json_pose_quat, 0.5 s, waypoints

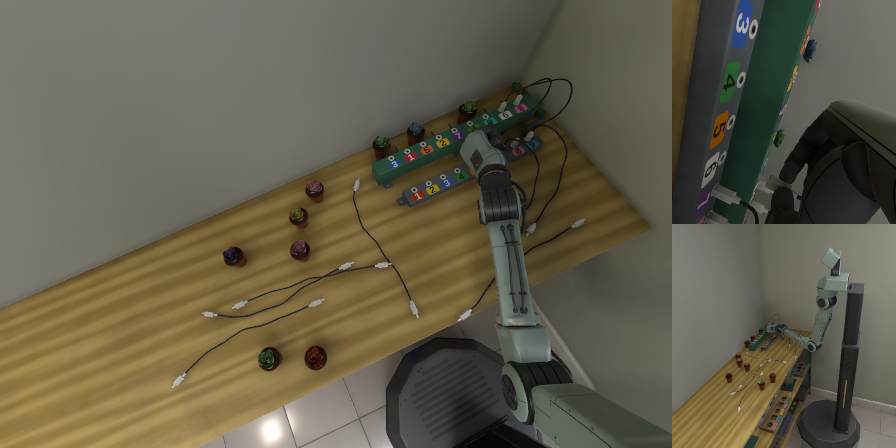R 648 -339 100, 25 -90 -36, 96 27 -2, 0, tips 23 42 129, 25 66 131, 8 53 81, -14 50 72. Base. Camera 347 191 840, 38 -8 -92, -45 -88 -11
{"arm": {"position": [0.648, -0.339, 0.100], "rotation": [0.444, 0.493, 0.663, -0.347], "gripper": 0.000, "thumb": [0.023, 0.042, 0.129], "index": [0.025, 0.066, 0.131], "middle": [0.008, 0.053, 0.081], "ring": [-0.014, 0.050, 0.072]}, "base": [0.000, 0.000, 0.000]}

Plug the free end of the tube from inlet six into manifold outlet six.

{"arm": {"position": [0.652, -0.340, 0.071], "rotation": [0.457, 0.486, 0.657, -0.351], "thumb": [0.025, 0.060, 0.120], "index": [0.029, 0.048, 0.119], "middle": [0.008, 0.053, 0.080], "ring": [-0.014, 0.051, 0.071]}}
